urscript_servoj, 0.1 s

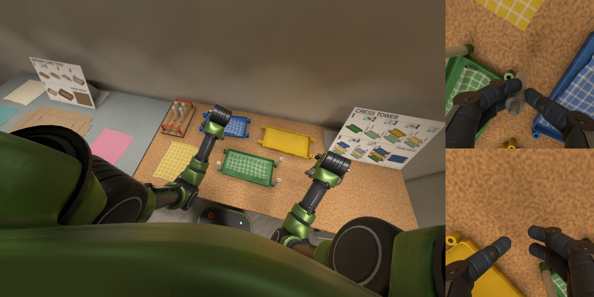R joints 20 -7 124 -9 -78 -167, 437 -371 123, 1 0 -100, -82 57 0, 20, tips 0 -19 145, 12 18 146, -12 18 146. L joints -16 8 113 -22 -92 -148, 520 132 154, -7 -2 -100, 92 39 -7, 6, tips 0 13 144, 12 -6 145, -12 -15 146. Torso joints 709. Base. Camera 95 13 846, 45 10 -89, 22 -97 0
servoj([0.3558, -0.1168, 2.1595, -0.1626, -1.3583, -2.9069]) # right
rq_move(215) # right
set_thumb([0.000, -0.019, 0.145]) # right
set_index([0.012, 0.018, 0.146]) # right
set_middle([-0.012, 0.018, 0.146]) # right
servoj([-0.2784, 0.1469, 1.9736, -0.3811, -1.6078, -2.5806]) # left
rq_move(243) # left
set_thumb([0.000, 0.013, 0.144]) # left
set_index([0.012, -0.006, 0.145]) # left
set_middle([-0.012, -0.015, 0.146]) # left
set_torso([0.709])
set_base([0.000, 0.000, 0.0000])

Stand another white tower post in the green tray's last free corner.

servoj([-0.3327, 0.1204, 1.9684, -0.3793, -1.5858, -2.5523]) # left
rq_move(255) # left
set_thumb([0.000, -0.007, 0.135]) # left
set_index([0.012, 0.003, 0.141]) # left
set_middle([-0.012, 0.007, 0.135]) # left
set_base([0.000, 0.000, 0.0002])
